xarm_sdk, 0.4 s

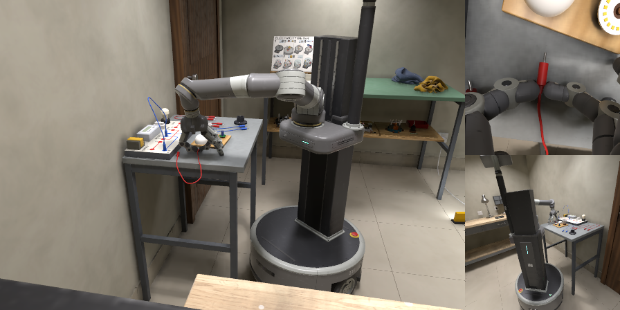R 533 -179 815, -19 -12 -97, -80 59 9, 4, tips 0 -16 158, 30 95 176, 0 11 160, -30 96 175. Base. Camera 1254 1045 1396, -54 -74 -39, -80 59 -1
arm.set_servo_cartesian([532.6, -178.7, 815.3, 174.7, -12.0, -125.1])
arm.set_gripper_position(22)
arm.move_thumb(0.0, -15.9, 158.2)
arm.move_index(30.3, 94.8, 175.9)
arm.move_middle(0.0, 11.4, 160.3)
arm.move_ring(-30.3, 95.8, 175.2)
base.move(0.0, 0.0, 0.0)

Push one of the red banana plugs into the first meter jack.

arm.set_servo_cartesian([531.1, -177.5, 833.5, 174.8, -12.1, -125.1])
arm.set_gripper_position(0)
arm.move_thumb(0.0, -7.0, 153.1)
arm.move_index(30.3, 94.4, 176.1)
arm.move_middle(0.0, -1.6, 152.1)
arm.move_ring(-30.3, 94.2, 175.9)
base.move(0.2, 0.0, 0.0)
